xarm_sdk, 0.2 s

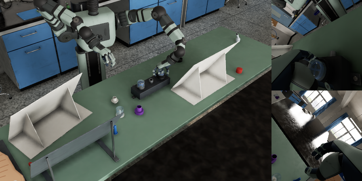R 555 -112 308, 31 12 -94, 88 35 33, 29, tips 12 18 104, 20 60 105, 5 60 105, -8 34 56. L 483 268 74, 0 -1 -100, 53 85 0, 64, tips 13 -1 105, 19 -78 105, 5 -77 105, -8 -35 50. Base. Camera 1681 -563 1097, -69 37 -62, 47 88 0
right.set_servo_cartesian([555.2, -111.7, 307.7, 160.6, 0.0, 111.7])
right.set_gripper_position(308)
right.move_thumb(12.4, 18.2, 104.3)
right.move_index(20.1, 59.8, 105.4)
right.move_middle(5.2, 60.1, 105.5)
right.move_ring(-8.4, 33.6, 55.6)
left.set_servo_cartesian([482.5, 267.7, 73.5, -179.8, 0.3, 148.2])
left.set_gripper_position(679)
left.move_thumb(13.4, -0.7, 104.6)
left.move_index(19.5, -78.0, 105.0)
left.move_middle(5.2, -77.3, 105.1)
left.move_ring(-8.4, -34.8, 50.4)
base.move(0.0, 0.0, 0.0)

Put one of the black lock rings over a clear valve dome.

right.set_servo_cartesian([555.0, -111.9, 307.8, 160.6, -0.1, 111.7])
right.set_gripper_position(306)
right.move_thumb(12.2, 18.0, 104.6)
right.move_middle(5.2, 59.7, 105.5)
right.move_ring(-8.4, 33.6, 56.3)
left.set_servo_cartesian([482.2, 268.1, 74.6, -179.5, 0.2, 174.3])
left.set_gripper_position(668)
left.move_thumb(12.5, -0.8, 104.6)
left.move_index(19.5, -77.2, 105.0)
left.move_ring(-8.5, -34.2, 53.8)
base.move(0.1, -0.1, 0.0)
